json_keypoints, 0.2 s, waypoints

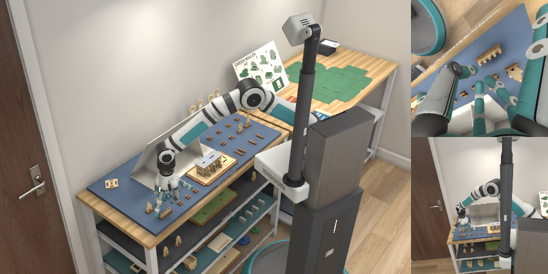R 259 594 92, 0 -1 -100, 95 30 0, 19, tips 0 -18 147, 111 -36 131, 10 14 146, -10 14 147, -109 -35 133. Base. Camera -1073 1237 1461, 69 -43 -58, -54 -84 -1
{"arm": {"points": [258.6, 594.2, 211.6, 240.3, 587.7, 91.6, 277.6, 599.4, 91.6], "thumb": [0.0, -17.9, 146.7], "index": [110.9, -35.7, 131.0], "middle": [10.3, 14.1, 146.2], "ring": [-10.3, 13.9, 146.6], "little": [-108.9, -35.3, 132.8]}, "base": [0.0, 0.0, 0.000]}

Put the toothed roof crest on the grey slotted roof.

{"arm": {"points": [247.4, 616.7, 194.6, 229.0, 611.0, 74.5, 266.1, 622.7, 74.6], "thumb": [0.0, -18.1, 146.6], "index": [112.5, -36.2, 129.3], "middle": [10.5, 14.3, 146.3], "ring": [-10.6, 14.2, 146.8], "little": [-113.4, -36.9, 128.3]}}
